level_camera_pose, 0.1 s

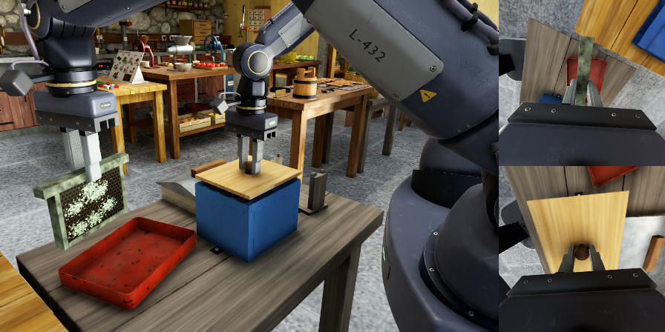R 6 280 734, 0 100 0, -76 0 65, 27. L -245 206 503, 0 100 0, -92 0 38, 19. Base. Camera 452, 1 36 93, 100 -2 0
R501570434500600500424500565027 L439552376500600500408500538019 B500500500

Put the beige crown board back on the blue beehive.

R501570433500600500424500565000 L439551376500600500408500538000
